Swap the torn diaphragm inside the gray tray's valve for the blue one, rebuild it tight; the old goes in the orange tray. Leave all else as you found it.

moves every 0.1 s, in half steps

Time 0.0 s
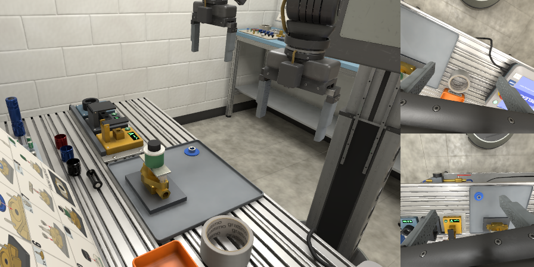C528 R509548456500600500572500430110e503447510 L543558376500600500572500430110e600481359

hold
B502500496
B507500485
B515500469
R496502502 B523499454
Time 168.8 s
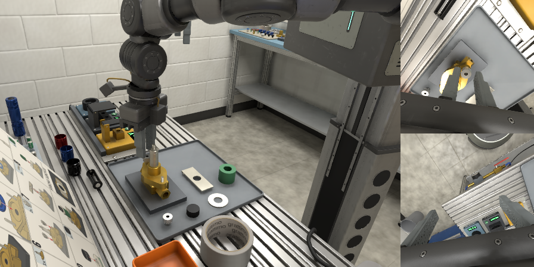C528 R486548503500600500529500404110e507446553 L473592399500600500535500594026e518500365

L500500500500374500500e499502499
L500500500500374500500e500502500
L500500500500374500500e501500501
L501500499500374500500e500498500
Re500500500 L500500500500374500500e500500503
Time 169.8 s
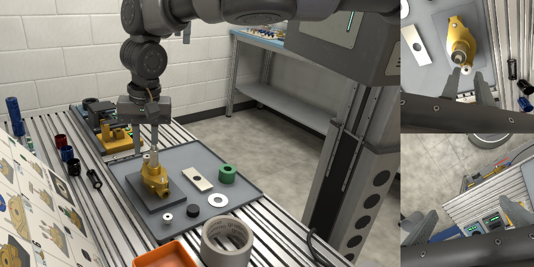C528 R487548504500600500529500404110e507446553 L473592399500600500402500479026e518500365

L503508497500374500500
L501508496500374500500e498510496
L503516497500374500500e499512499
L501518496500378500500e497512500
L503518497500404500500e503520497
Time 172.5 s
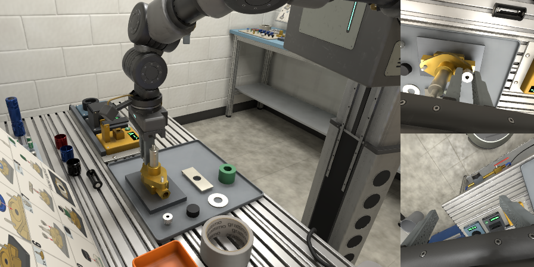C528 R487548504500600500529500404110e507447553 L474596398500600500462500593018e518494368

L499498499500622500500e500498500
L499498499500622500500e500500500
L499498499500622500500e500500497
L499498499500622500500e500498500
L499498499500622500500e500496500
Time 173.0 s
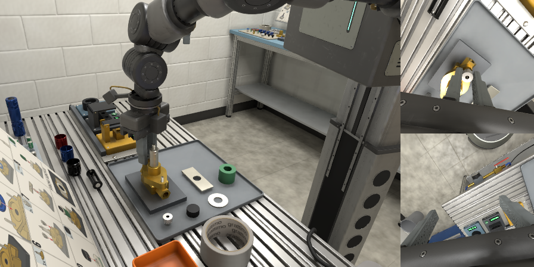C528 R487548504500600500529500404110e507447553 L474596398500600500552500585018e518494368

L499498499500616500500e500500500
L499498499500592500500
L500498497500560500500
L500498497500530500500
hold
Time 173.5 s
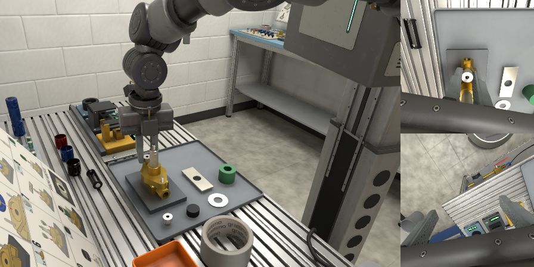C528 R486548504500600500529500404110e508447553 L474596398500600500594500534018e518493369

hold
hold
L499498499500508500500
L499498499500516500500e500504497
L499498499500514500500
hold
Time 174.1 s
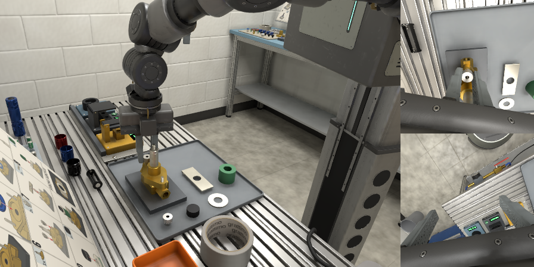C528 R487548504500600500529500404110e507446553 L474596398500600500596500528018e518494369

hold
hold
L500498497500500500510
L500498497500500500507
hold
L501500501
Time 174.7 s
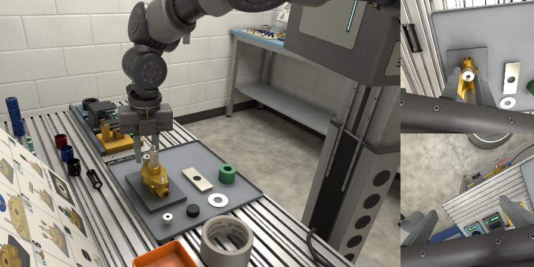C528 R486548503500600500529500404110e507447553 L474596398500600500596500526025e518494368

L501490501
L501468501
L503440497500494500500
L505418491500482500500
L510422477500458500500
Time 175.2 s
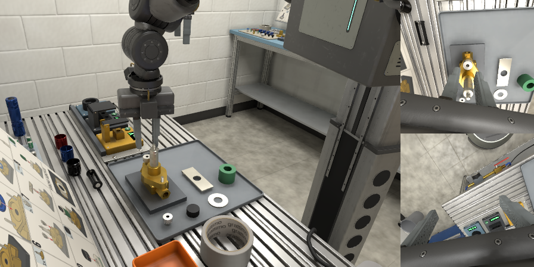C528 R486549504500600500529500404110e507447553 L474584397500600500594500534025e519486366

L518444462500426500500
L524472449501402499503
L525488445501392499500
L525498442500390500500
L525502445500390500500
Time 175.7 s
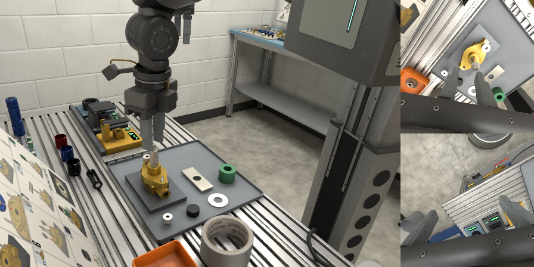C528 R486548503500600500529500404110e507447553 L480578384499600500537500593028e524485351

L527508446500392500500e522518445
L527514446500392500500e521506455
L525520445499390499500e523514453
L525528445500392500503e523526453
L527546446501394499500
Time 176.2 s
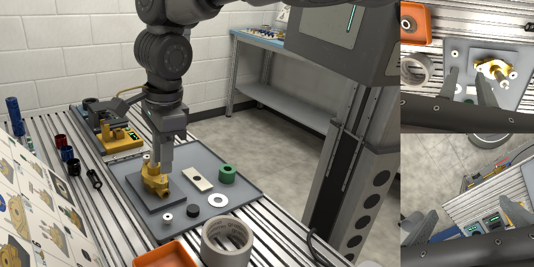C528 R487548504500600500529500404110e508447553 L486583371500600500448500586031e530490338

L524566449500400500500
L516580461500422500500
L510586477500456500500
L504576493500482500500
L501552499
